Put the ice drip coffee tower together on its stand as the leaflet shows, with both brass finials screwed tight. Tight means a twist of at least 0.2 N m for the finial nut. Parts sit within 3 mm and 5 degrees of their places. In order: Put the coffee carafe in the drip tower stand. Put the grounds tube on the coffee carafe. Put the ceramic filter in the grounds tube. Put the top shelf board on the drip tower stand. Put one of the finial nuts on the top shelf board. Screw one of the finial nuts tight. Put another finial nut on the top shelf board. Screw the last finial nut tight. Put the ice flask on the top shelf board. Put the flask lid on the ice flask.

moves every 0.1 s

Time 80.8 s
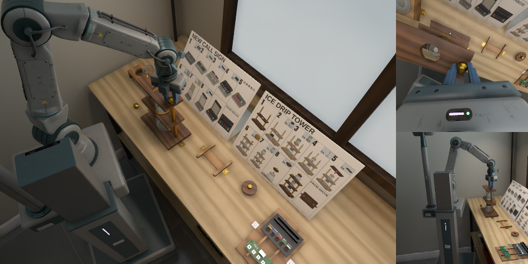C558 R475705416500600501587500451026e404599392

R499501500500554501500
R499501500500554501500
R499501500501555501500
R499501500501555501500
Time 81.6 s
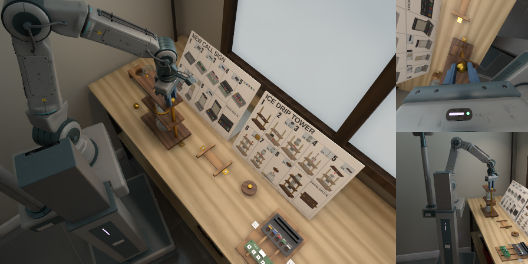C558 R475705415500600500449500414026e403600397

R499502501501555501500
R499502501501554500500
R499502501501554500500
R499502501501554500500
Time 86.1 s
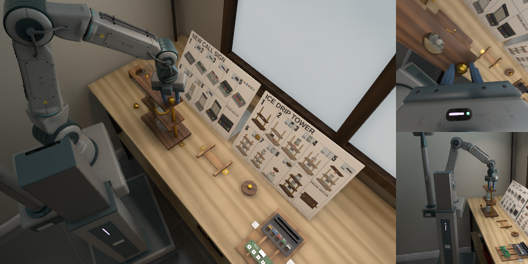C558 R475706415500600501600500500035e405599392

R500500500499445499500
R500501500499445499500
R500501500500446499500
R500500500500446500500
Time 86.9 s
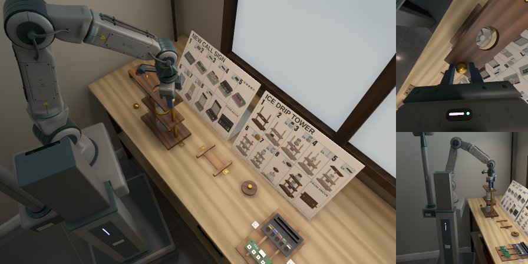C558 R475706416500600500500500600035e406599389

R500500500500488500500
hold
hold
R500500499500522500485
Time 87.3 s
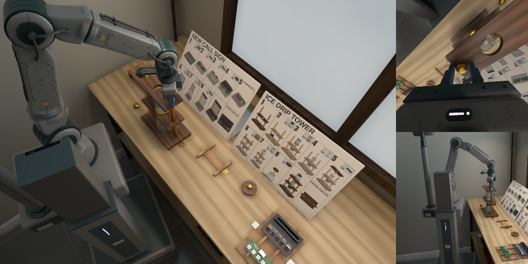C558 R475706415500600501489499599035e406599389

R500500500500545500500
R499500500501555501500
R499500501501555501500
R499499501501555501500
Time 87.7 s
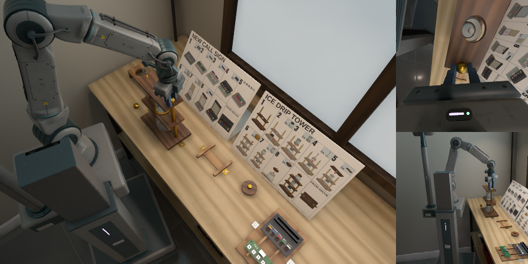C558 R475706415500600500557500582026e406599390

R499499501500555500493
R500499501500555500504
R500499501501555501500
R500499501501555501500
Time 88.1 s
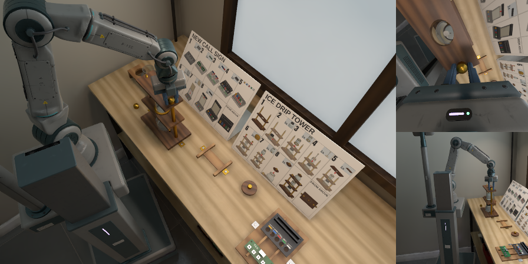C558 R475706415500600500599500516026e405599392

R500499501501555501500
R500499501501555500500
R500499501501555500500
R500499501501555501500
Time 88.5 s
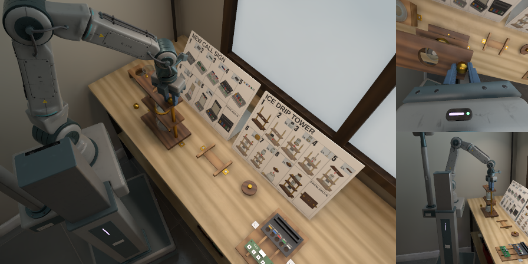C558 R475706415500600500580500440026e404599393

R500498501501555501500
R500498501501555501500
R500498501501555500500
R500498500501555500500
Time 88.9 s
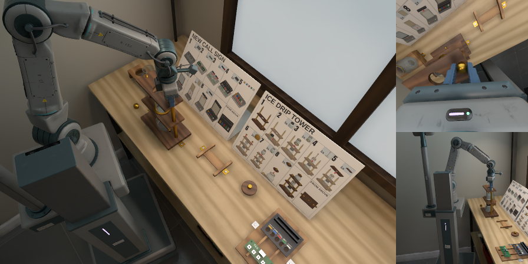C558 R475706415500600500513500401026e403600395

R500498500501555501500
R500498500501555501500
R500498500501555500500
R500498500500555500500
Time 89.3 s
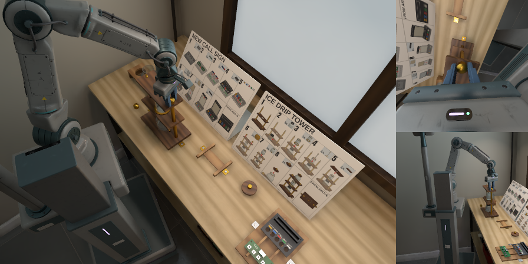C558 R475706415500600500437500422026e402600399

R500498500501555500500
R500498500501555500500
R499498499501555501500
R499498499500555501500
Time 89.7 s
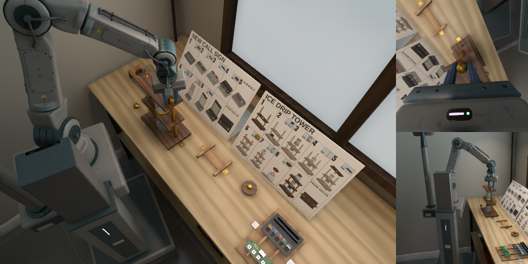C558 R475706416500600501400500491026e401602404

R499498499500555501500
R499498499500554501500e491509526
R499498499500554501500
R498498499500555501500
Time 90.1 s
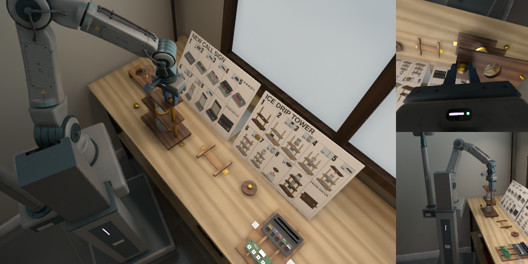C558 R475706415500600501424499565026e398605414

R498498499499555501500
R498498499499555501500
R498498499500551501500e494528544
R498498499500533501500
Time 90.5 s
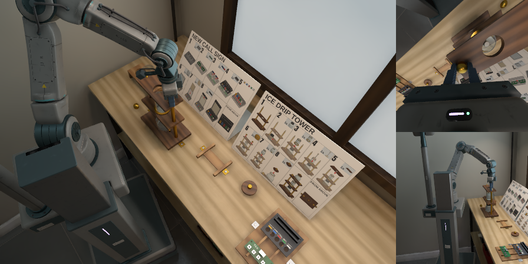C558 R475706415500600501493499600026e395614430

hold
hold
hold
R499500500500500500500
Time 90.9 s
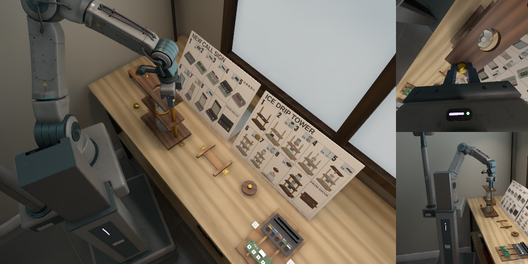C558 R475706415500600501504499600026e395616433

hold
hold
hold
R498499500500477500510
R498498500500455500509
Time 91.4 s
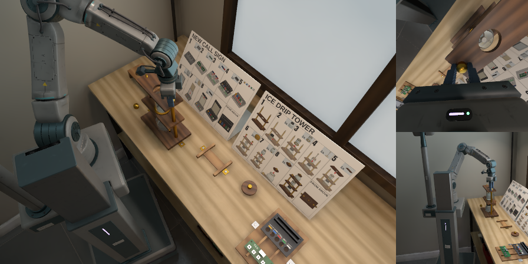C558 R475706416500600501493499600035e395615431

R498498499500445500500
R500499500499445500500
R500500500499446499500
R500499500500446499500
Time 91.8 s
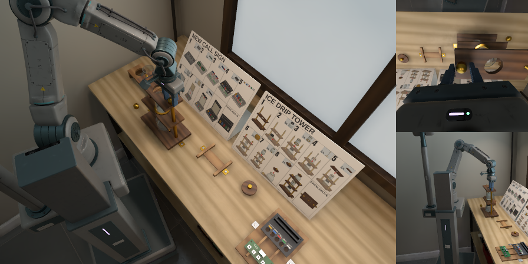C558 R475705415500600500423500564035e396607418

R500499500500446500500
R501499500500446500500
R500500500500446500500
R500499500500446499500
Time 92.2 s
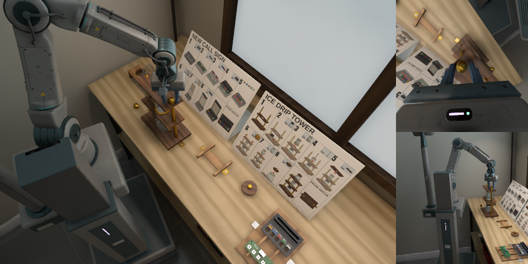C558 R475705415500600500400500490035e400602406

R500499500500446499500
R500500500500446500500
R500500500500446500500
R500499500500446499500
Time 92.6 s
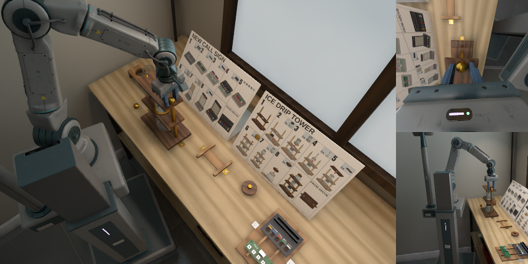C558 R475705415500600501437500422035e402600399

R499499500500446499500
R499500500499446500500
R500500500499445500500
R500500500500449499500
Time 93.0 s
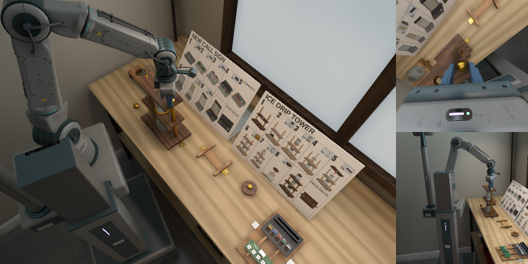C558 R475705415500600500512500401035e403600395

R500500500500468499500
R499500500500488500500
hold
hold
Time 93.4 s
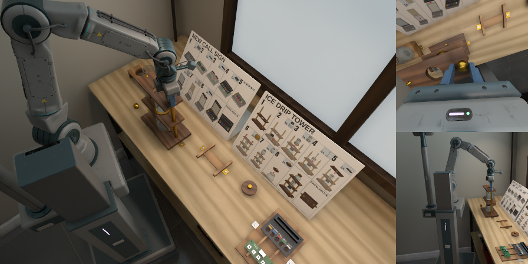C558 R475705415500600501539501408035e403599394

R500500500500521500465
R501500500500541500500
R501500501500550501500
R501500500500551501500
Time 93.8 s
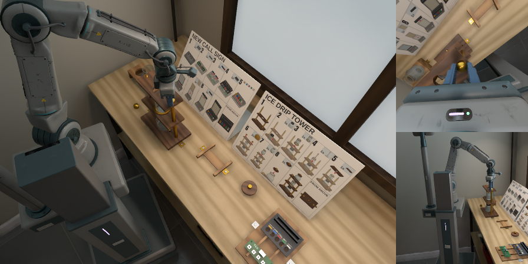C558 R475705415500600500493500400025e403600396

R501500500501551501500
R501500500501552500500
R501500499500552500500
R501501499500551500500
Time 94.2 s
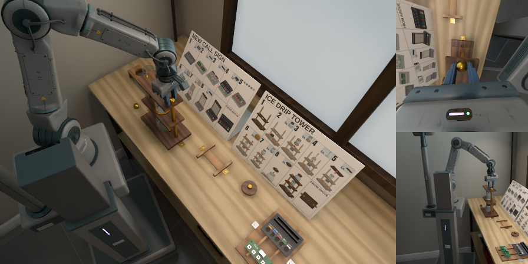C558 R475705416500600501427500432025e401600400

R501501499500551500500
R501501499500551501500
R501501498500551501500e495506521
R500501498500549501500
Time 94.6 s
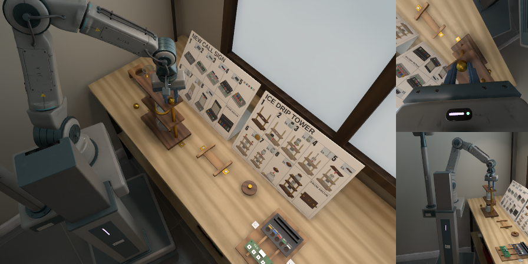C558 R475705416500600501400500499025e400602406

R500501498500542501500
R499501498500534501500
R499501498500529501500
R499501498500528501500
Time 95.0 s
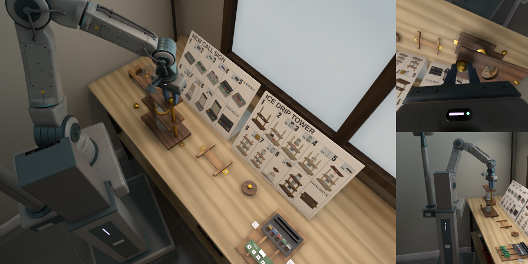C558 R476705416500600501413500550025e398605413

R499501498500529501500
R499501498500527501500
R498501499500518501500
hold
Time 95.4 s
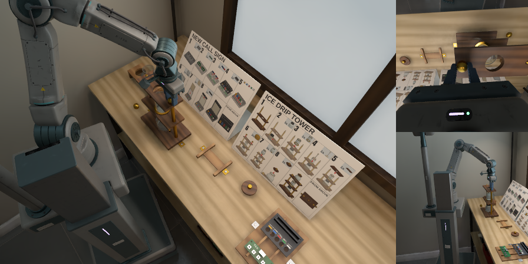C558 R476705416500600501435499576026e397607419

hold
hold
hold
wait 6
R499501500500500500514
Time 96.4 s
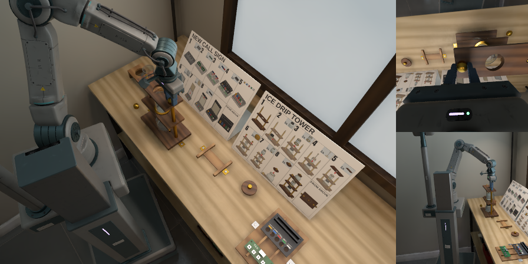C558 R475705416500600501437499577026e396608419

hold
hold
hold
R500495500
R500487499
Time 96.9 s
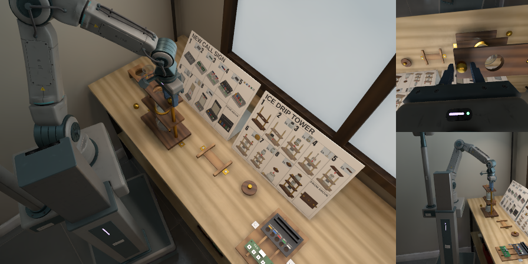C558 R475705416500600501437499577040e396607419

R499481501
R497481503
R489484509499497501500
R480486516499493501500
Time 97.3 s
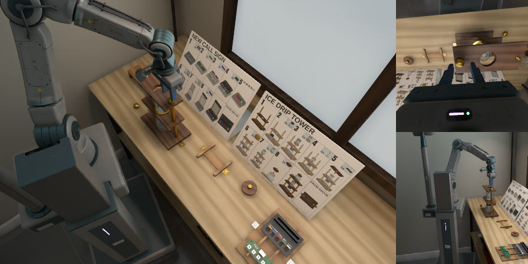C558 R473697417500600501435500576040e392606416

R472488523500487500500
R466490528500481500500
R463493531500476500510
R463496531500474501500
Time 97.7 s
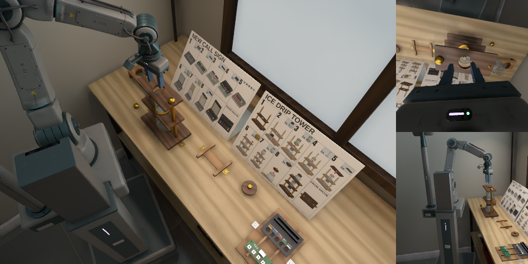C558 R460693428500600500418500557045e380603410

R464498531500473501500
R465500530500473500500
R465504530500473500500
R466509528500473501500
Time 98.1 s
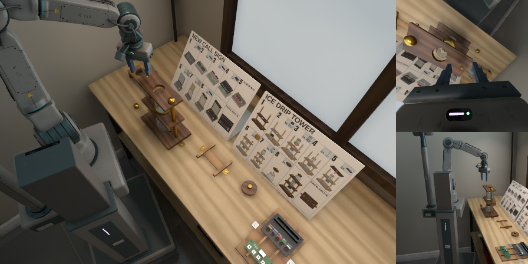C558 R445693441500600500402500521050e373602404

R469515527500473501500
R471520525501473500500
R474527522501472500500
R478533518500472500500
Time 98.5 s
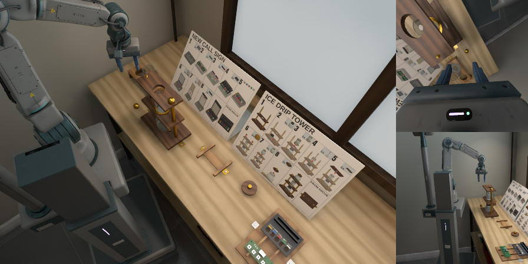C558 R433701452500600500402500481050e373601403

R484537515500473500500
R487539512500473500500
R490541509501473501500
R493542506501473501500
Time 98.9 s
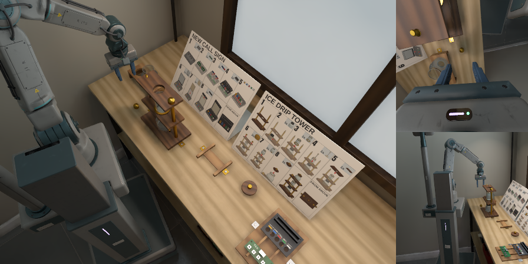C558 R427718457499600499417499444050e375605413

R495542505501473500500
R496542503500473499500
R497543503500473500500
R498543502500473500500
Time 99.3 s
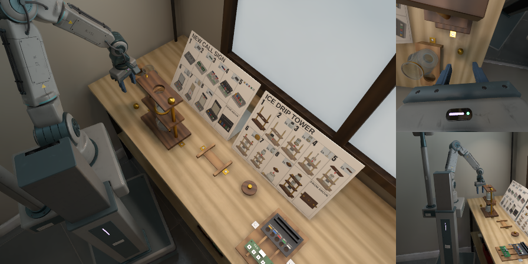C558 R425736459499600499446499416050e380610425

R499542502501473500500
R498540502501474500500
R499536503501477500500
R500530503501480500500
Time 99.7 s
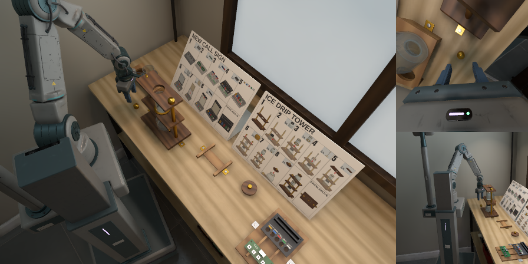C558 R425753459500600499480499402050e389618435

R500523502501485500500
R499516501500490500500
R499509501500494500500
hold
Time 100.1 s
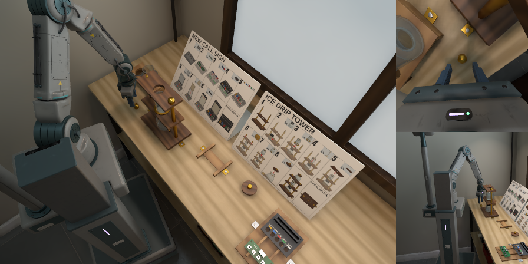C558 R424761460500600499497499400050e395622440

hold
hold
hold
hold
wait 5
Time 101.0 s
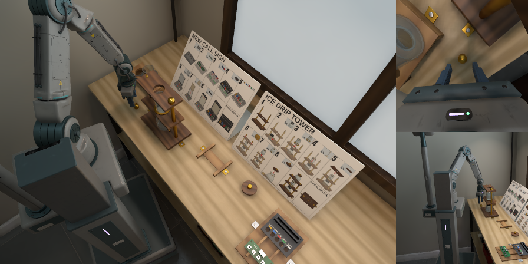C558 R424761460500600500497500400050e395622439

R503507499
R505514498
R505518498
R502518499
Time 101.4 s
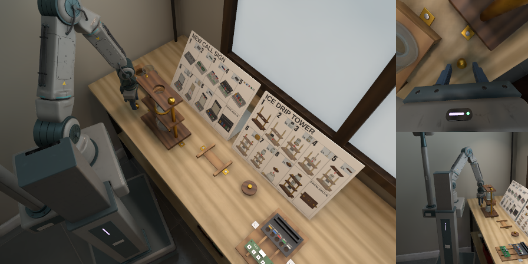C558 R426767459499600500497500400050e400625442

R500515500
R500511501500500499470
R501506500
hold
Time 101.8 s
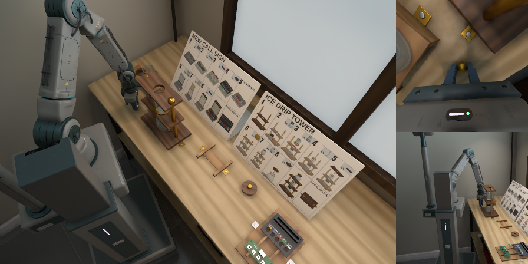C558 R426770459501600499497500400026e403628444

hold
R499500500
R499492500500499500500
R498481501500497500500
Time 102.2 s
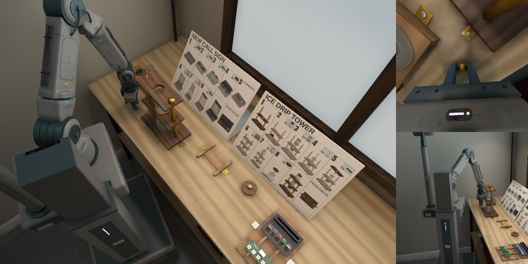C558 R426768460500600500498500400026e402627444

R496471501500490500500
R493467502500482500500
R492467502500477500500
R492468502500474500500
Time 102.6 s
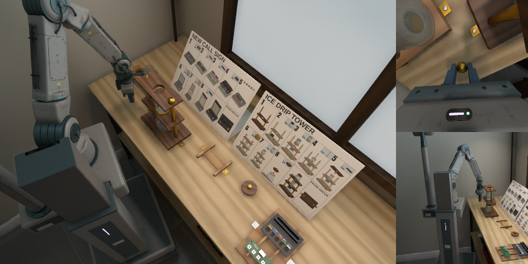C558 R423755460500600500525500403026e394618436

R493469502500473500500
R494469502500473500500
R495468501499473500500
R497467501499473500500
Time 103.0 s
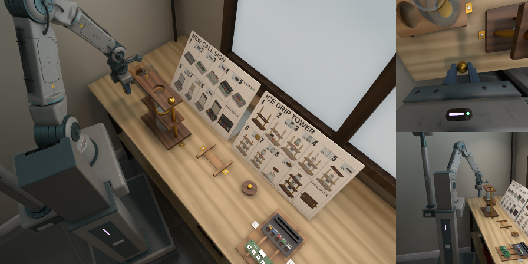C558 R421741461500600500561500421026e391610425

R499466500500473499500
R502464498500473499500
R505462496500473500500
R509461495499473500500
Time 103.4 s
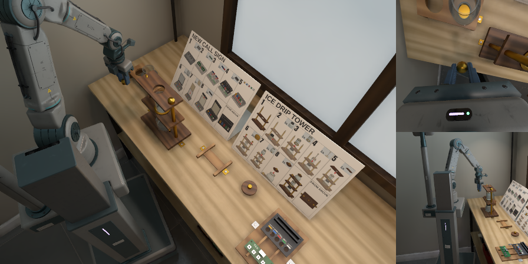C558 R422726460500600500587500451026e390603411

R515459493499473500500
R520456491500473500500
R525455488500475500500
R528455486500478499500
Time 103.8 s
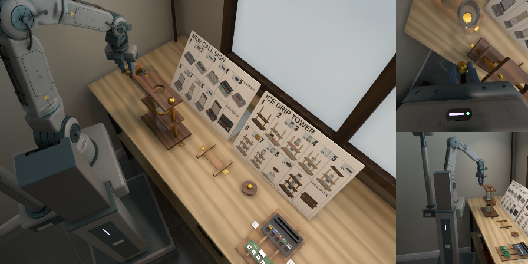C558 R431708456500600500599500487026e392598396

R532460485499482499500
R534467484499485500500
R532476486499490500500
R528483488500494500500
